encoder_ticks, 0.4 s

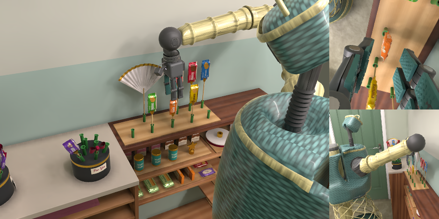R joints 127 48 65 122 113 88 -3, 585 -190 183, -5 -10 -99, 93 -36 -1, 40. Torso joints 511. Camera -127 655 815, 56 -62 -54, -73 -68 4
3498,2599,2785,3434,3334,3049,2017,40,511

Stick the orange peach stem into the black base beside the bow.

3485,2598,2775,3441,3317,3032,2024,40,511
